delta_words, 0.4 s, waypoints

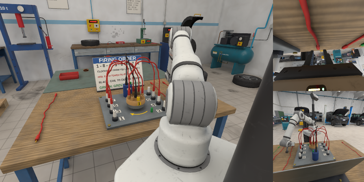R 307 440 793, 27 61 -74, 94 0 35, 32. Base. Camera 475, 0 40 91, 100 0 0

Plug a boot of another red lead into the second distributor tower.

R right 4 down 20 near 14 B500500500
